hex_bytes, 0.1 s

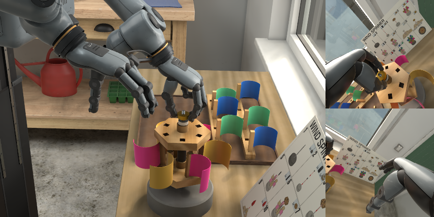R -69 433 832, 21 98 -7, 93 -22 -29, 96, tips 17 -13 122, 29 106 123, 6 107 125, -18 107 121. L 62 559 1038, 3 100 0, -97 3 24, 26, tips 16 -22 123, 25 -65 125, 6 -62 125, -13 -40 67. Base. Camera 812, 1 47 88, 100 -2 0

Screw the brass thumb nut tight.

8008008008008008000008008008008008008008008008008008008008017FD80680580A9FCBDB8008008007FF818804800800800800800800800800800
